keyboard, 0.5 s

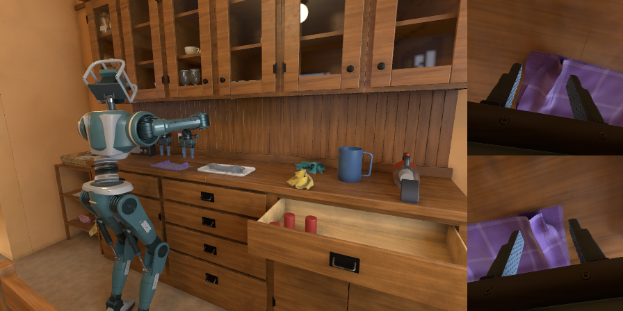R -324 344 1727, 0 100 1, 85 0 -53, 60. L -518 344 1853, 0 100 0, 85 0 -53, 60. Base. Camera 599, -1 20 98, 100 3 0

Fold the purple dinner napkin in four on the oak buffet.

R> a3 f1 w2 x4 L> a6 s8 q9 x4
